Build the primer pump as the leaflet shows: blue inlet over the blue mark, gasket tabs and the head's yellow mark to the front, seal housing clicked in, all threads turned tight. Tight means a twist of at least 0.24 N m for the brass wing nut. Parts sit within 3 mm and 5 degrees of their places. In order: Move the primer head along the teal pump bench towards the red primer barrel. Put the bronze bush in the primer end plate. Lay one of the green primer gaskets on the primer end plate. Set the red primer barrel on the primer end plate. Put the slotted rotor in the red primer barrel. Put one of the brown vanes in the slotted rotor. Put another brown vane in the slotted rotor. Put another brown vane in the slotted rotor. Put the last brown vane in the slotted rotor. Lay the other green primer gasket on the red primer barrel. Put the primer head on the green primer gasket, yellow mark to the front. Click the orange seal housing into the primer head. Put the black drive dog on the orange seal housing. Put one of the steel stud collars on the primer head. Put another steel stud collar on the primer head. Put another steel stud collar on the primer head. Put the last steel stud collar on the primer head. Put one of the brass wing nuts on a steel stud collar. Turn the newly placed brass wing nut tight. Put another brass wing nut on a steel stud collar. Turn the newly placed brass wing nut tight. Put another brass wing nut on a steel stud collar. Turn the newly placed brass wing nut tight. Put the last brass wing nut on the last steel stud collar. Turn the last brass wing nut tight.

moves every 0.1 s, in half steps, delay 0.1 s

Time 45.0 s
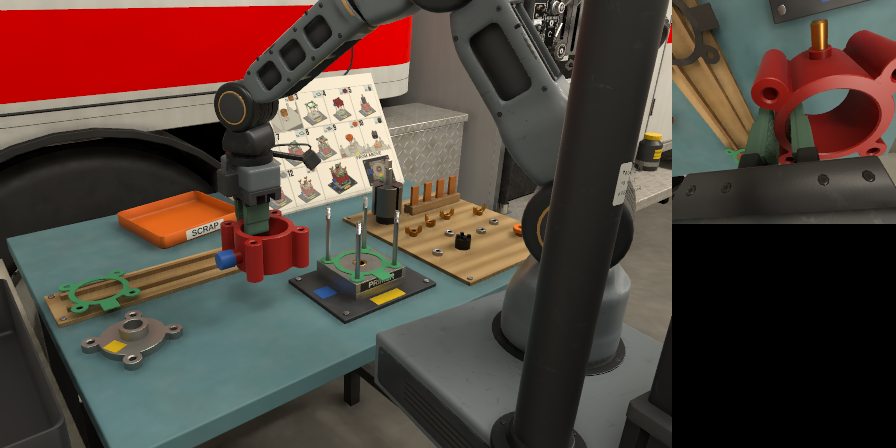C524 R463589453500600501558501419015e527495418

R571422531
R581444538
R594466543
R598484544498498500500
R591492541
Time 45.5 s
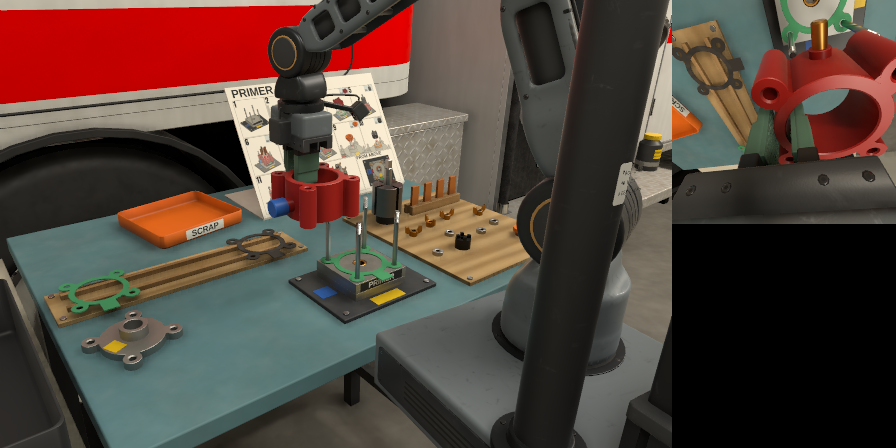C524 R484574462500600500558501419015e544488414

R573496532500498498500
R550496522
R525496510
hold
hold
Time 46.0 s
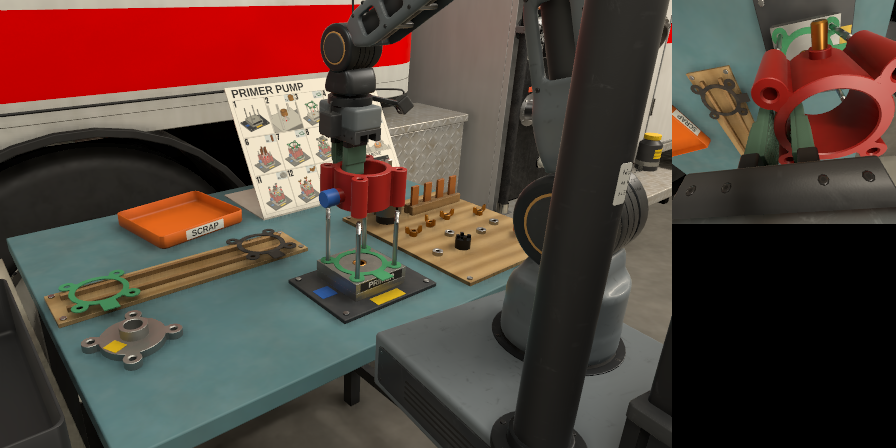C524 R500573469499600501560501420015e551486412

R500496500498500498500
hold
R500502500496502498500
R500506498
R500512498
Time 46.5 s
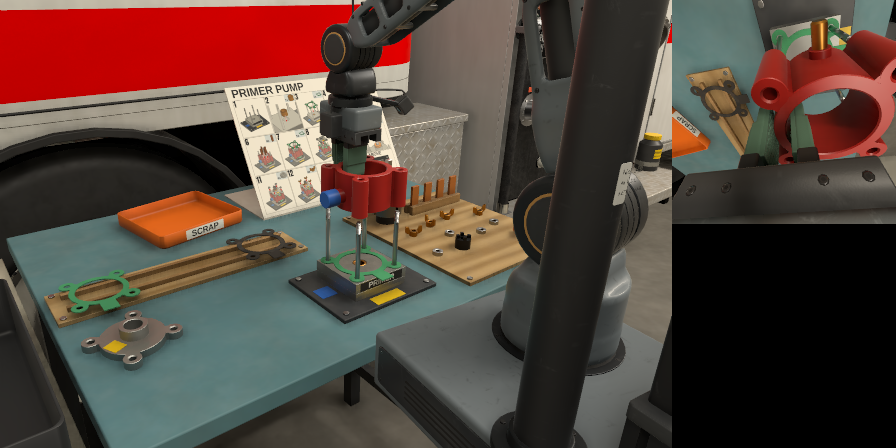C524 R500574469500600500559500419015e551486413

R502512498
R502514498
R502518500
R500534500
R500550500
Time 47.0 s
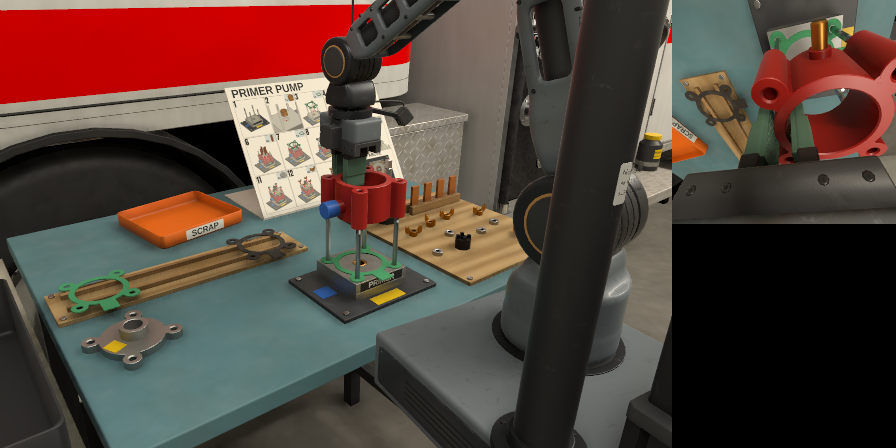C524 R500579469500600500559500419015e549486415

R500560498
R502560498
R502554498
R502546500
R500534500
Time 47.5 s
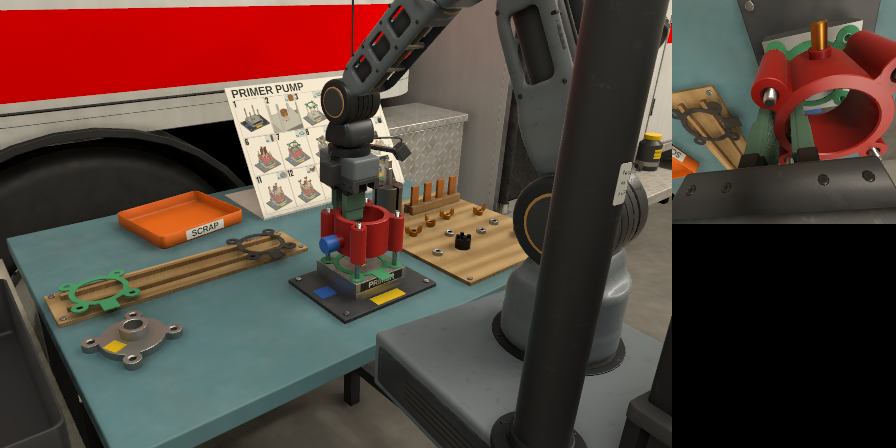C524 R500595469500600500559500419015e543490421

R500520500
R502508498
R502498500
hold
hold
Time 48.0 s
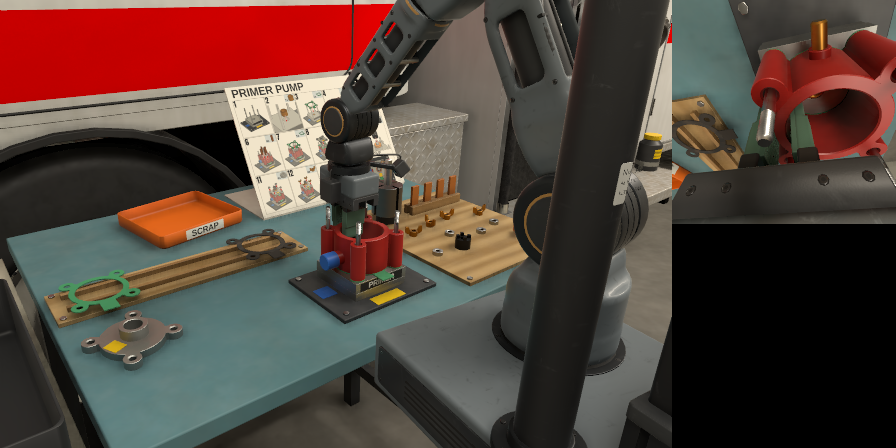C524 R500600469500600500559500419015e540491424

R500502500500500500513
hold
hold
hold
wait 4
R500486500
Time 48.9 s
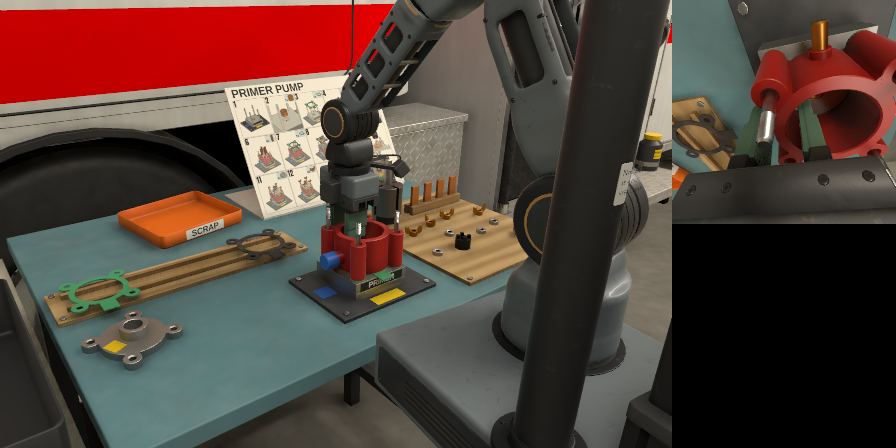C524 R500601469500600500559500419028e540492424

R500462500
R502438506
R507424515
R515430537
R525452566
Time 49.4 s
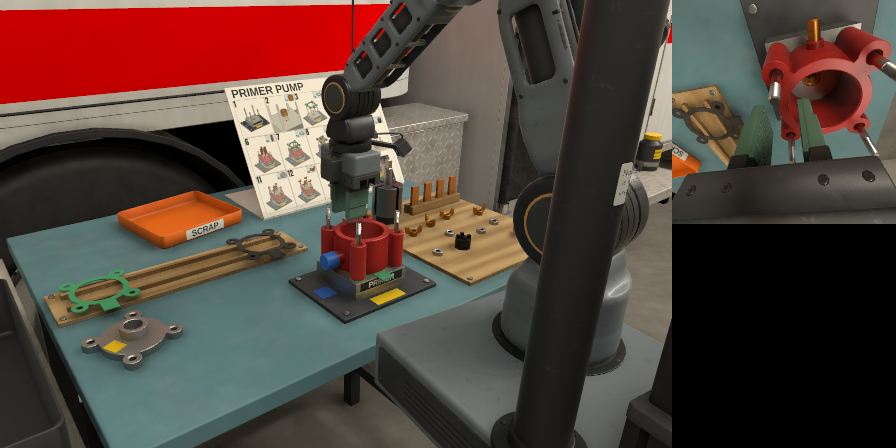C524 R501589470500600500559500419028e545489419

R533474590
R538490599
R540496599
R540500599
R538498599
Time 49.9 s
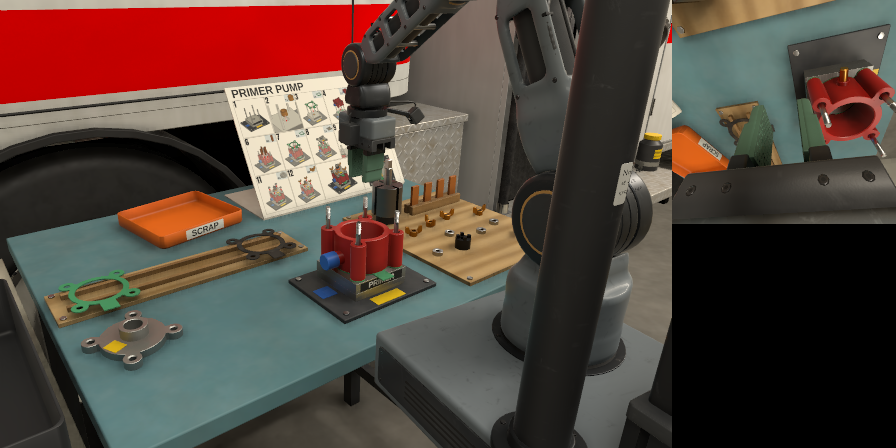C524 R509582492500600499559499419028e546492428

R538498599
R538498597502498500500
R537500593
R532500582
R523500560
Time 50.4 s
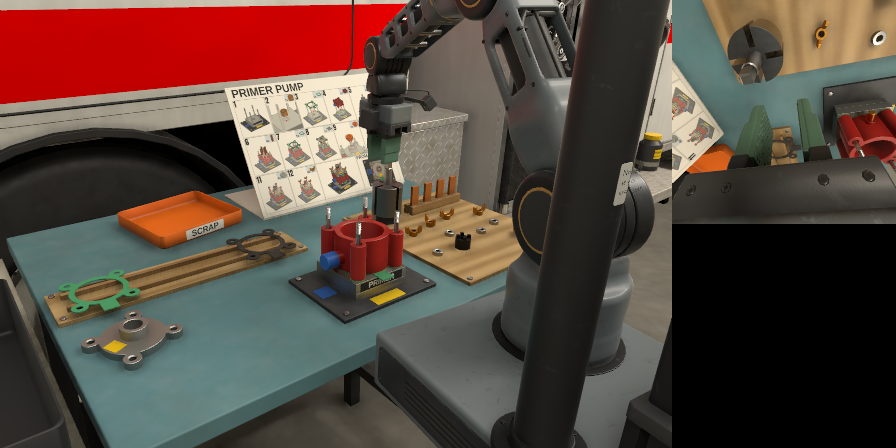C524 R519581518500600499560499420028e546501444

R513498535
hold
R500500502
hold
R500500500
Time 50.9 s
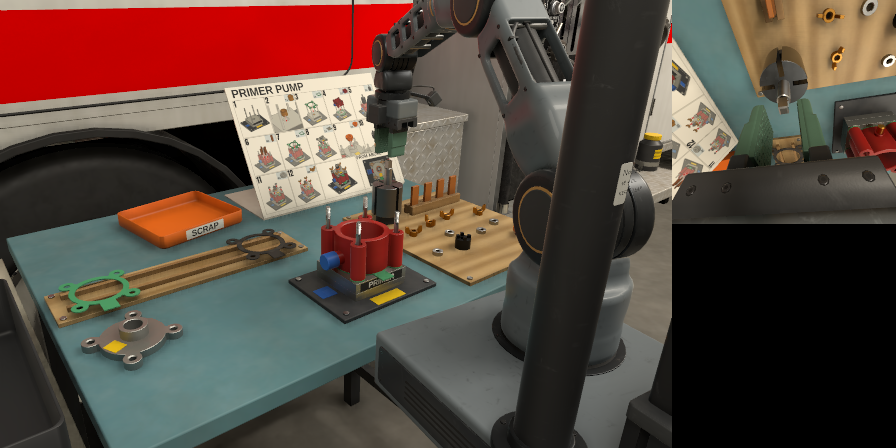C524 R522581527500600500560500420028e547506450

R500508500
R500526500
R500544500
R500554500
R500554500
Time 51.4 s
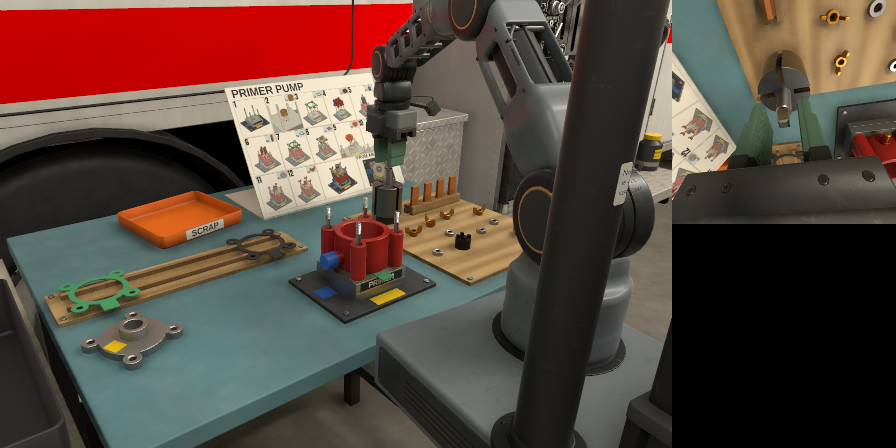C524 R522588527500600500560500420028e546507451

R500548498
R500532500
R500514500
hold
hold
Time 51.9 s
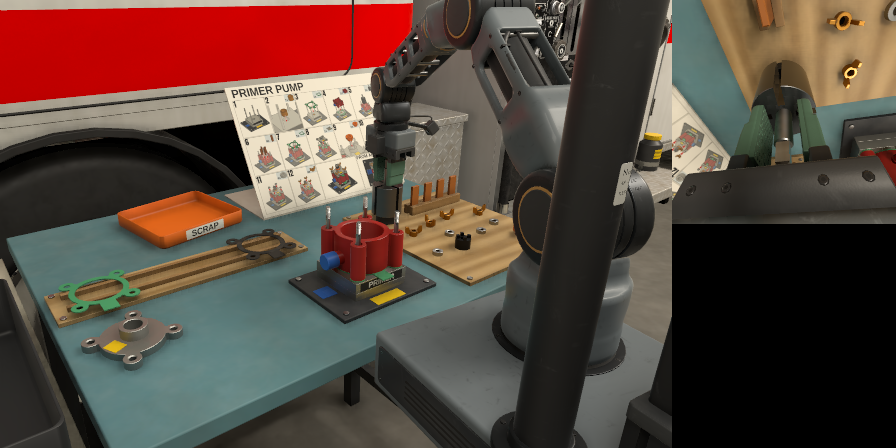C524 R522596527500600500560500420028e546510454

R500500500
R500500500500500500472
hold
hold
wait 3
R500496500
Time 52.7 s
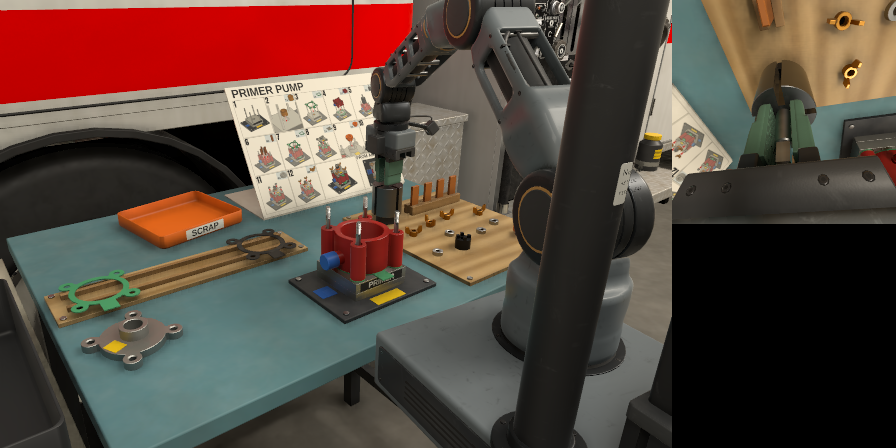C524 R522596527500600500560500420016e546510454

R500486500
R500476500
R500466500
R497454488
R492444469
R486440445
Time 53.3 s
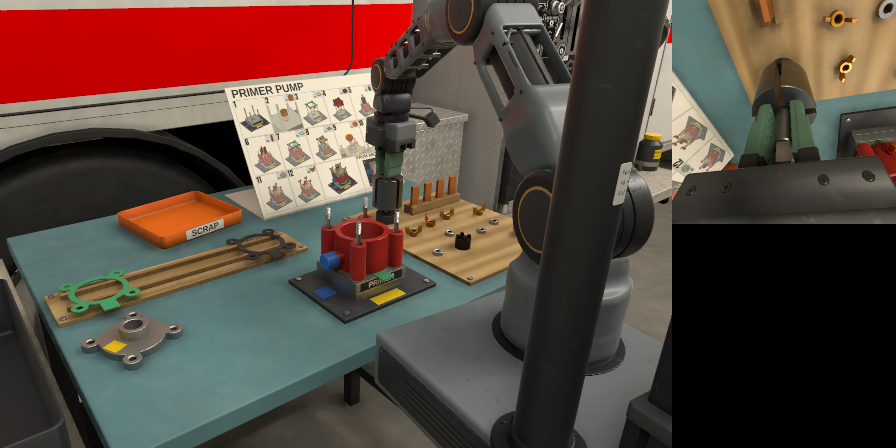C524 R522591526500600500559500420016e546507452

R480444427
R480446419
R477448416
R477448416
R477448416
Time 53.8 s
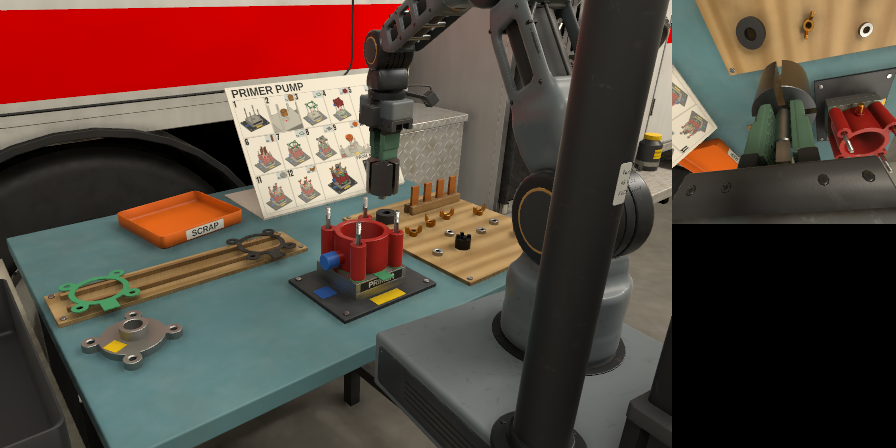C524 R517577508500600500560500420016e548495436

R477446414
R477448412
R477454412
R477460412
R477476410
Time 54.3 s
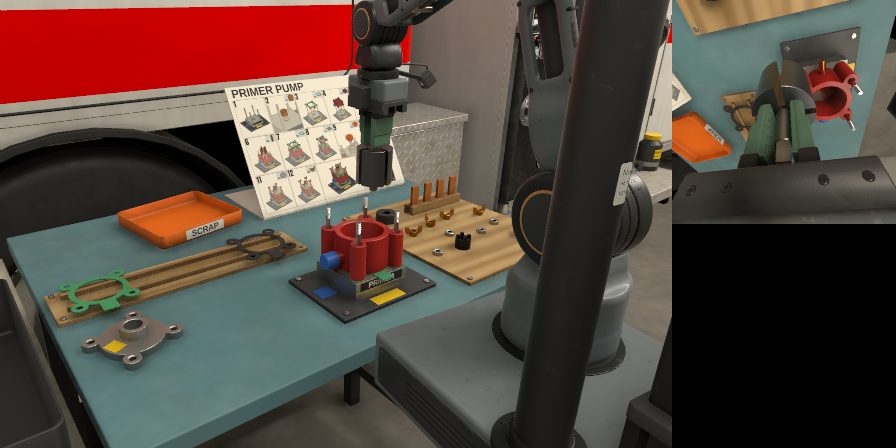C524 R511565485500600500560500420016e552486417

R475498408
R478516420
R483522439
R491516463
R497506484
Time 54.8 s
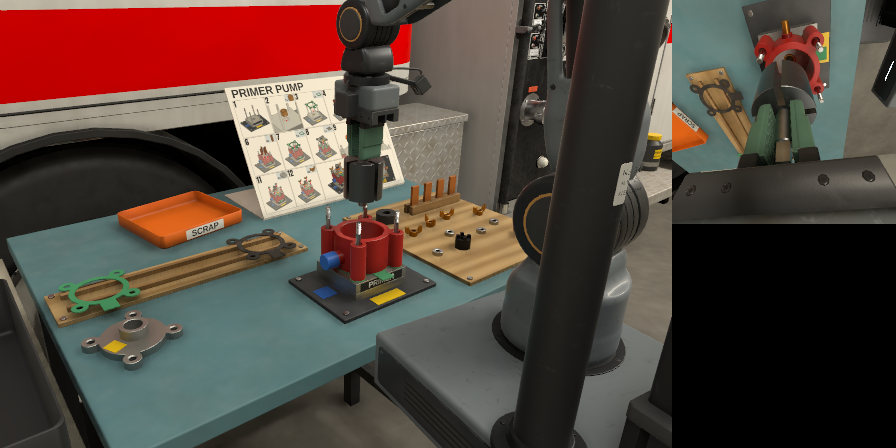C524 R506565464500600500560500420016e558484405

hold
R500496500
hold
R500506500
R502524500
R502538500
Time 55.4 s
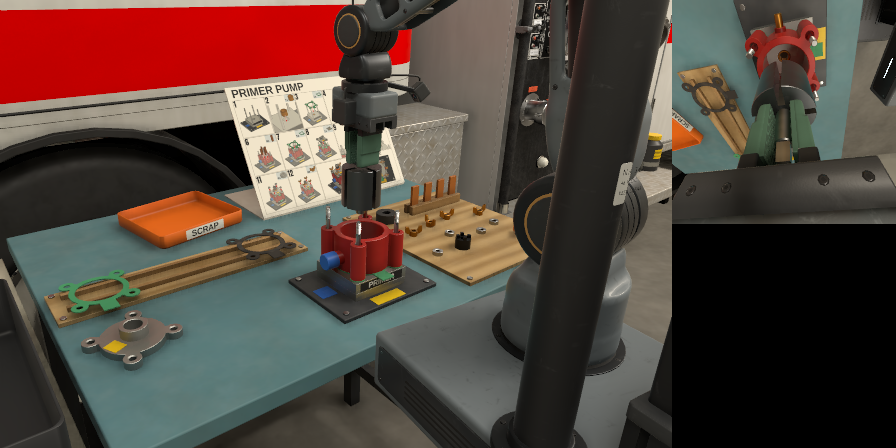C524 R505567462500600500560500420016e558484405

R502544500
R502540500
R502530500
R500526500
R500532500
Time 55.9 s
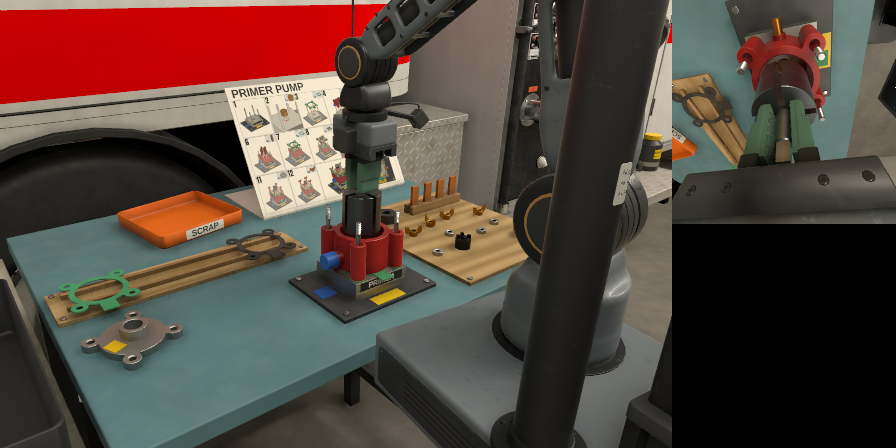C524 R505578462500600500560500420016e554484408

R500540500
R498540500
R498534500
R500524500
R500518500
